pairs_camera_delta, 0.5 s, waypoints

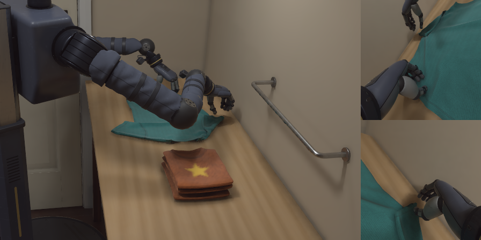R 152 -45 1882, 13 79 59, 77 -46 44, 27, tips 15 26 124, 21 68 125, 4 67 125, -13 68 122, -28 70 109. L -60 -105 2046, -5 89 44, -94 -20 29, 20, tips 16 -30 124, 21 -65 126, 4 -64 125, -13 -59 122, -28 -61 109. Camera 864, 7 -89 -46

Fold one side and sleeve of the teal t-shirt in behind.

R: position x=+4 y=-19 z=-9 rotation rx=-0.1 ry=+0.0 rz=+0.0 thumb thumb_x=+0 thumb_y=+0 thumb_z=+0 index index_x=+1 index_y=-1 index_z=+0 middle middle_x=+0 middle_y=+0 middle_z=+0 ring ring_x=+0 ring_y=+0 ring_z=+0 little little_x=+0 little_y=+0 little_z=+0 | L: position x=-1 y=+4 z=+3 rotation rx=+0.0 ry=-0.1 rz=+0.3 grip=+1 thumb thumb_x=+0 thumb_y=+2 thumb_z=+1 index index_x=+0 index_y=+1 index_z=+0 middle middle_x=+0 middle_y=+0 middle_z=+0 ring ring_x=+0 ring_y=+0 ring_z=+0 little little_x=+0 little_y=+0 little_z=+0
